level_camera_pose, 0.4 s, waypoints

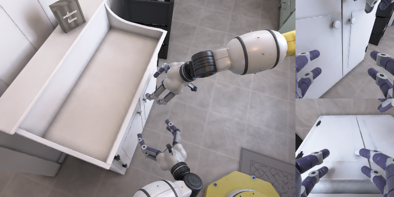R 41 858 495, -50 85 19, -34 1 -94, 86, tips 29 -56 234, 29 55 235, -29 64 235, -29 -65 235. L 31 1011 290, -42 39 82, 89 0 46, 148, tips 29 87 234, 29 -87 234, -29 -86 235, -29 87 235. Camera 1432, -1 89 45, 100 1 0
R510714374450585519466501406086t500500500i500500500m500500500r500500500 L508753323458539582589500546148t500500500i500500500m500500500r500500500

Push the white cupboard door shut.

R526707368450585518467500406089t500499500i500502500m500494500r500507500
